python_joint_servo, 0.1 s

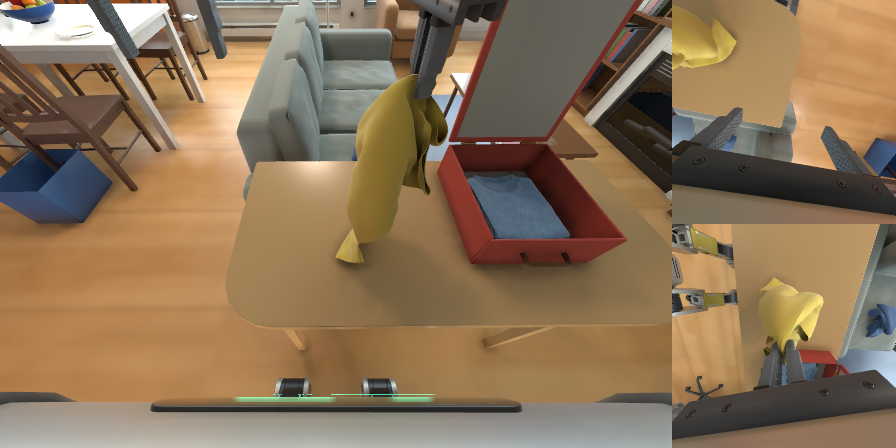R joints 123 29 -101 93 -61 94 -45, 427 -104 372, 0 -1 -100, 95 30 0, 7. L joints 127 35 -112 78 119 -97 39, 489 215 391, 0 0 -100, 0 100 0, 110. Torso joints 431. Base. Head 0 54. Camera 113 0 514, 58 0 -81, 0 -100 0
right.servo_j([2.155, 0.502, -1.770, 1.623, -1.065, 1.645, -0.792])
right.gripper.move(0.007)
left.servo_j([2.222, 0.615, -1.955, 1.360, 2.074, -1.700, 0.675])
left.gripper.move(0.110)
torso.move(0.431)
base.move(0.000, 0.000, 0.000)
head.move(0.001, 0.949)

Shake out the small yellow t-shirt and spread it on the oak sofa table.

right.servo_j([2.206, 0.452, -1.718, 1.543, -1.007, 1.725, -0.848])
right.gripper.move(0.008)
left.servo_j([2.222, 0.616, -1.955, 1.361, 2.074, -1.700, 0.675])
